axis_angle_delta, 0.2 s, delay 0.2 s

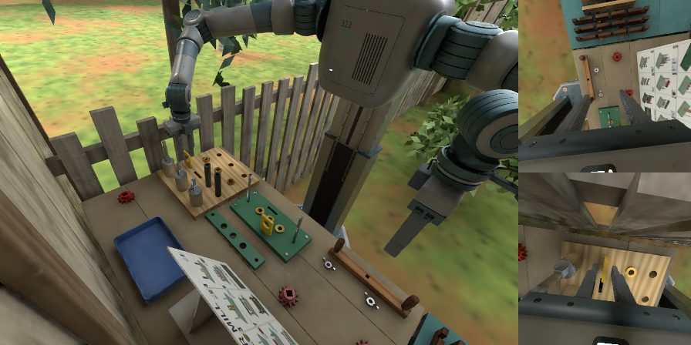R 510 -399 59, 0 0 -100, -100 0 0, 32. L 448 368 295, 0 0 -100, 100 0 0, 70. Base. Camera 869 351 683, -55 -51 -66, -73 68 9

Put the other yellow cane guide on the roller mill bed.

right position: 0.1 0.0 0.0; rotation: -0.40 -0.91 -0.07 0.1; gripper: 0.0
left position: 0.0 0.0 0.0; rotation: -0.98 -0.16 0.09 0.1
base: 0.0 0.0 0.0
